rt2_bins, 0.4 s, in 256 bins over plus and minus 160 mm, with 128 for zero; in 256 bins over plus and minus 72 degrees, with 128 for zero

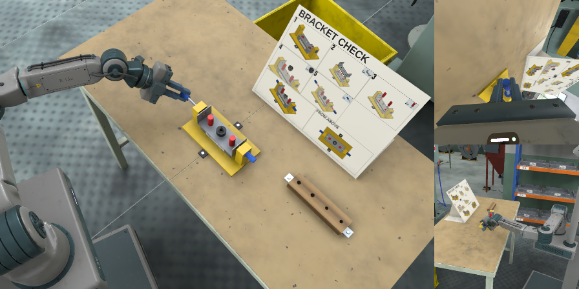R 573 269 64, 71 -39 -58, 68 18 71, 15. Base. Camera 342 -366 1013, 23 41 -88, 89 -45 2

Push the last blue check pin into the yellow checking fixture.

0 134 105 129 128 128 128 255 128 128 128
